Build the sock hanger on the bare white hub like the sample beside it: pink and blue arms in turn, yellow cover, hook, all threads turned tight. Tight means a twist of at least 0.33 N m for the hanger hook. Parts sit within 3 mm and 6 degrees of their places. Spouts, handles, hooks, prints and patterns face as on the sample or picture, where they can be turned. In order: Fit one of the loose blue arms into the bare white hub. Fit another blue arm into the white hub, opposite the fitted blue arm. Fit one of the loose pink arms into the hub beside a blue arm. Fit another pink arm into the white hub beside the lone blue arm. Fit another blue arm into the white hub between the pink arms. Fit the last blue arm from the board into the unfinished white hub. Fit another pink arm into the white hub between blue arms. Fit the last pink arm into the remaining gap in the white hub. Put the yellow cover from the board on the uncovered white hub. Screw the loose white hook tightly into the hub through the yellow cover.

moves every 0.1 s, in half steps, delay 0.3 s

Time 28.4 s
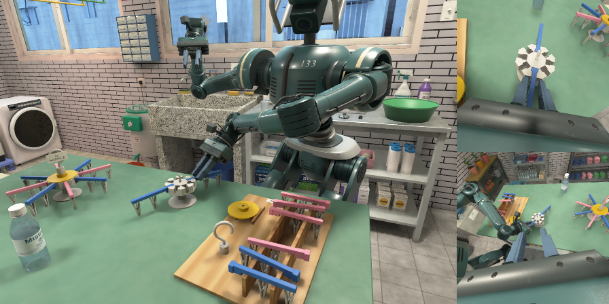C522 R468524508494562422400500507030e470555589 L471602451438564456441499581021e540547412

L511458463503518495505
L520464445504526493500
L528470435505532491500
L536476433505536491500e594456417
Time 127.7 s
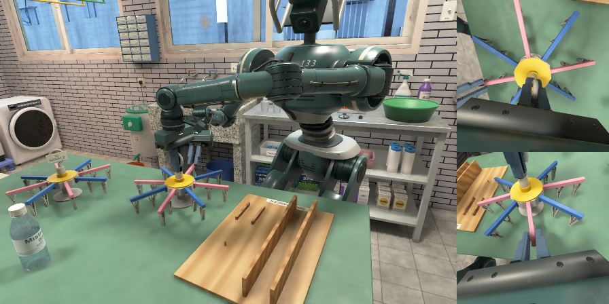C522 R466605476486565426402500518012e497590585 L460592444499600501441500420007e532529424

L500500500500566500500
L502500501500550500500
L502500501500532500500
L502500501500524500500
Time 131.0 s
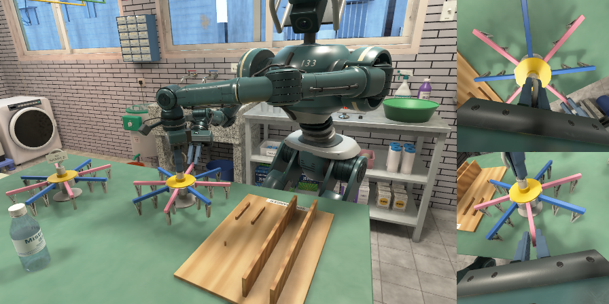C522 R466605476486565426402499519013e497590585 L460592444500600501467499594007e533531423

L500500500500522500500
L500500500500522500500
L500500500500522500500
L502500501500516500500
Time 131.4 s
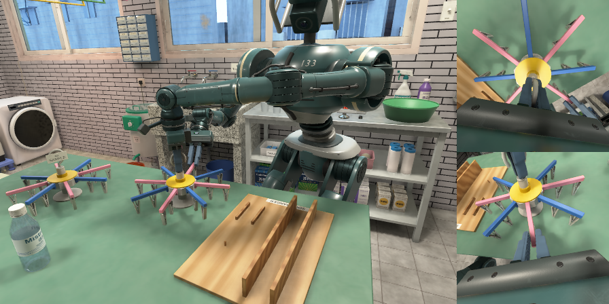C522 R467605476486565426402500518013e497591585 L460592444500600501478499598007e532532424

hold
L503500499
hold
hold
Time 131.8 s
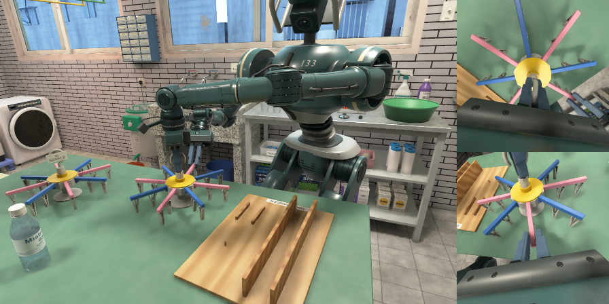C522 R467605476486565425402500518013e497591585 L460592444499600501487499599007e532532423

L503500499500494500500
L503500499500484500500
L500500500500486500500
R500500500500500500523 L499500502500494500528
hold
L500500500
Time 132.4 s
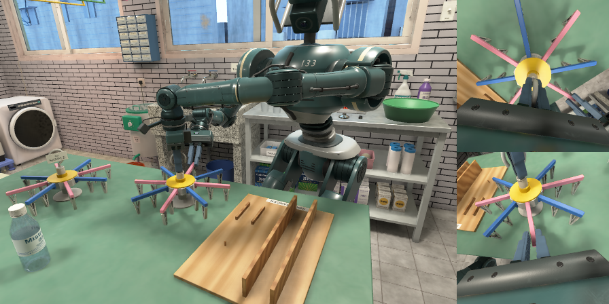C522 R467605476486565426402500518012e497591585 L460592444500600501480499598007e533532423

hold
hold
hold
R500496500 L500498500
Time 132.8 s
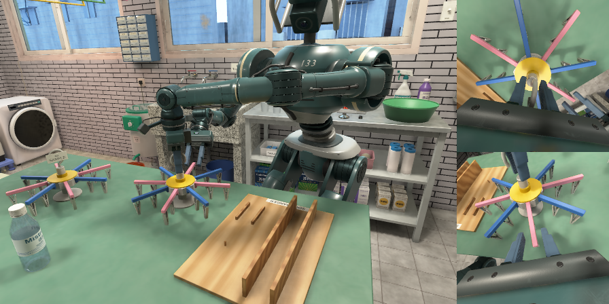C522 R467605476486565426402500518035e497591585 L460592444500600501479499598035e533532423

R500480504 L500484500
R500460509 L500464500
R494440520 L500440500
R482428529 L500422500
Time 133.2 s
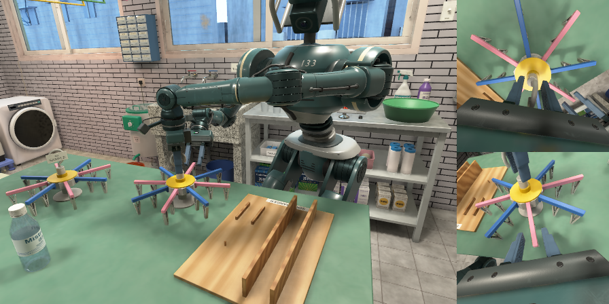C522 R467603477486565426402500518035e496590585 L460591444499600501479499598035e533531423

R460434540 L504414500
R443450547 L515418501
R443468542 L539438503
R459480530 L565462505
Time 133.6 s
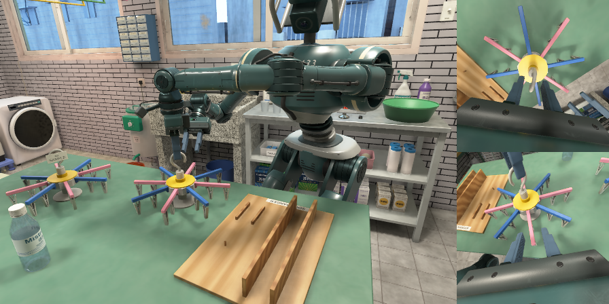C522 R462590482486565426402500519035e491583589 L461576444499600501479499598035e533523423

R479490514 L581478505501498498500
R493496505 L581484505
L566490504
L546494504
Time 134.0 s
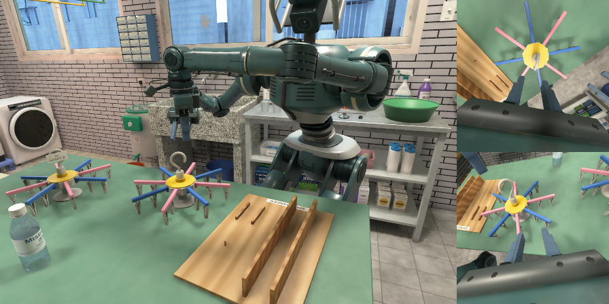C522 R454585489486565425402500518035e490579592 L470567445499600500479500598035e538517417

L523498503
hold
hold
hold
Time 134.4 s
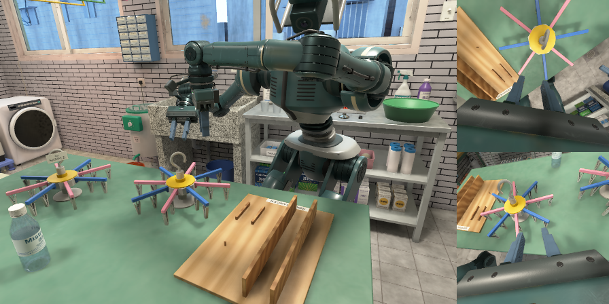C522 R453585489486565426402500518035e490579592 L483564446499600500478499598035e547514406

hold
hold
hold
hold
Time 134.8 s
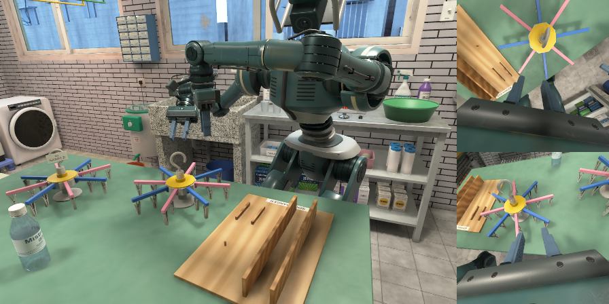C522 R453585489486565426402500518035e490579592 L483564446500600501478499598035e546514406

hold
hold
hold
hold
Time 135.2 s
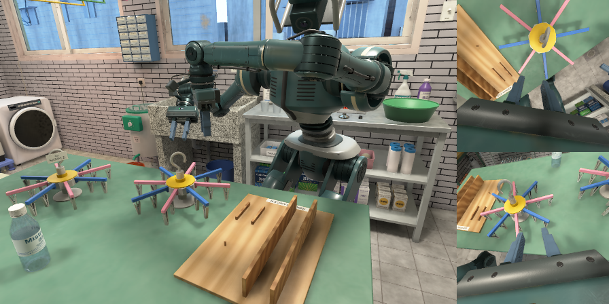C522 R453585489486565426402500518035e490579592 L483564446500600501478499598035e546514406

done
